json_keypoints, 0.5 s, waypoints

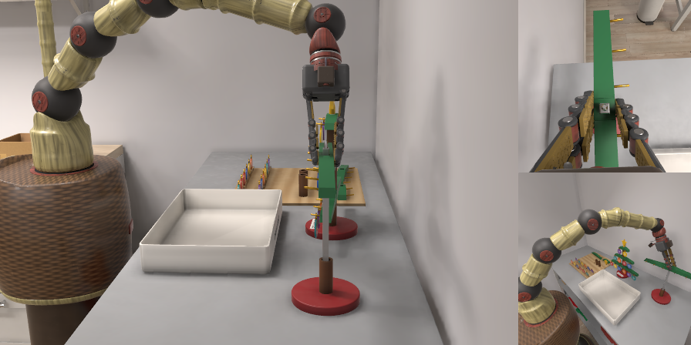R 673 -529 1146, -8 -49 -87, -99 17 -1, 27. Base. Camera 472 -1615 1410, 6 96 -26, 100 -7 -3
{"arm": {"points": [682.7, -469.8, 1250.3, 696.2, -533.1, 1146.5, 649.6, -524.9, 1146.2]}, "base": [0.0, 0.0, 0.000]}

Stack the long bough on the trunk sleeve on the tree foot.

{"arm": {"points": [683.5, -470.2, 1126.6, 692.9, -532.6, 1022.8, 654.7, -526.0, 1022.6]}, "base": [0.2, 0.1, 0.000]}
